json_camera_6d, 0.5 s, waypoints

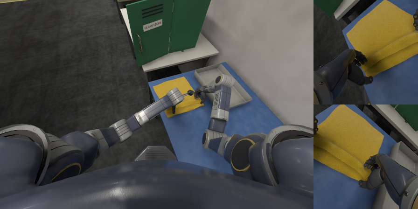R 303 -35 752, 4 73 69, -31 -65 70, 49, tips 15 15 124, 21 78 125, 4 80 125, -12 78 121, -27 81 110. L 101 28 719, 17 69 70, 31 64 -70, 53, tips 15 -12 125, 21 -82 126, 4 -79 126, -12 -79 122, -27 -82 111. Base. Head 0 62. Camera 715, 0 -47 -88
{"right": {"position": [0.303, -0.035, 0.752], "rotation": [-0.950, 0.240, -0.198, -0.308, -0.645, 0.699], "gripper": 0.049, "thumb": [0.015, 0.015, 0.124], "index": [0.021, 0.078, 0.125], "middle": [0.004, 0.080, 0.125], "ring": [-0.012, 0.078, 0.121], "little": [-0.027, 0.081, 0.110]}, "left": {"position": [0.101, 0.028, 0.719], "rotation": [0.934, -0.342, 0.104, 0.313, 0.640, -0.702], "gripper": 0.053, "thumb": [0.015, -0.012, 0.125], "index": [0.021, -0.082, 0.126], "middle": [0.004, -0.079, 0.126], "ring": [-0.012, -0.079, 0.122], "little": [-0.027, -0.082, 0.111]}, "base": [0.000, 0.000, 0.000], "head": [0.001, 1.082]}

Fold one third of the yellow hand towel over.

{"right": {"position": [0.301, -0.031, 0.752], "rotation": [-0.947, 0.236, -0.217, -0.320, -0.728, 0.607], "gripper": 0.034, "thumb": [0.015, 0.023, 0.124], "index": [0.021, 0.071, 0.125], "middle": [0.004, 0.070, 0.125], "ring": [-0.012, 0.072, 0.121], "little": [-0.027, 0.075, 0.110]}, "left": {"position": [0.103, 0.029, 0.721], "rotation": [0.935, -0.345, 0.084, 0.323, 0.727, -0.606], "gripper": 0.036, "thumb": [0.015, -0.021, 0.125], "index": [0.021, -0.071, 0.126], "middle": [0.004, -0.070, 0.126], "ring": [-0.012, -0.071, 0.122], "little": [-0.027, -0.091, 0.109]}, "base": [0.000, 0.000, 0.000], "head": [0.001, 1.080]}
